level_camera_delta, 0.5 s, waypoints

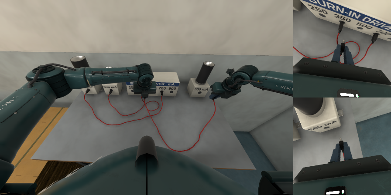R 392 410 402, 4 94 34, 100 0 -10, 12. L -11 409 409, -1 94 33, 100 1 3, 12. Base. Head 0 46. Camera 494, 0 72 70, 100 0 0

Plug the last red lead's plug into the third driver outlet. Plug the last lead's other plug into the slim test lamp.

R500503508501494500488 L507507517500508499488 B500500500
